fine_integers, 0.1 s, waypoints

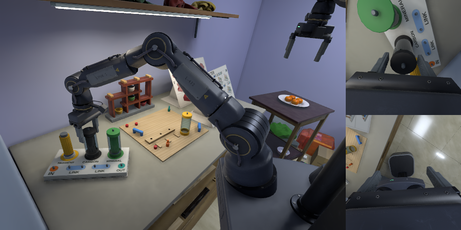R 441 -64 486, 0 0 -100, 0 -100 0, 110. L 171 755 137, 1 0 -100, -97 25 -1, 67. Base. Camera -374 374 603, 86 7 -50, 13 -99 8
44061,-6393,48567,31403,1,-30,11000,17119,75450,13733,-19255,24794,-103,6719,0,0,0

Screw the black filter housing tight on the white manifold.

44074,-6436,48557,31412,1,-16,11000,17097,75522,13757,-19166,24858,-109,4919,-5,-12,8
